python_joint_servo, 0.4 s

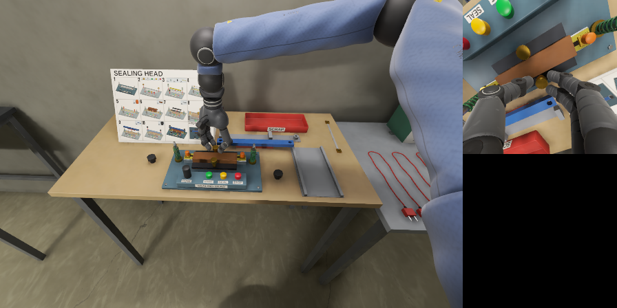R joints 107 20 -105 104 -77 13 123, 720 11 64, 0 0 -100, 63 78 0, 24, tips 0 -24 177, 15 23 178, -15 23 178. Torso joints 604. Base. Head -4 43. Camera 139 -9 574, 72 -5 -69, -7 -100 0
arm.servo_j([1.866, 0.346, -1.835, 1.820, -1.345, 0.223, 2.145])
arm.gripper.move(0.024)
arm.move_thumb(0.000, -0.024, 0.177)
arm.move_index(0.015, 0.023, 0.178)
arm.move_middle(-0.015, 0.023, 0.178)
torso.move(0.604)
base.move(0.000, 0.000, 0.000)
head.move(-0.070, 0.758)

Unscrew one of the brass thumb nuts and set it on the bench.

arm.servo_j([1.934, 0.324, -1.933, 1.830, -1.247, 0.267, 2.699])
arm.move_index(0.015, 0.022, 0.179)
arm.move_middle(-0.015, 0.024, 0.179)
torso.move(0.605)
